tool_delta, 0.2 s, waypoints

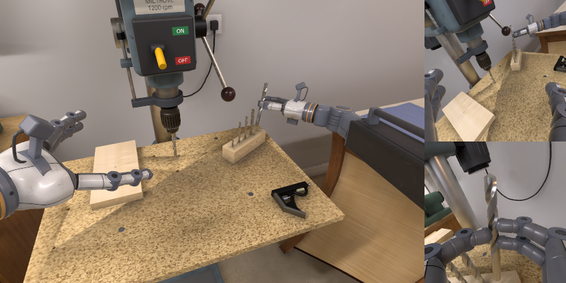R 154 358 741, -81 4 58, 56 30 77, 4, tips 0 -12 129, 12 9 130, -12 9 130. L -170 227 314, 40 28 88, 79 38 -48, 126, tips 0 75 145, 12 -74 147, -12 -74 147. Camera 1401, -1 57 82, 100 2 0

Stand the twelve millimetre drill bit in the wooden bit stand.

R489503499500501500496t500516489i500485491m500485491 L500500500
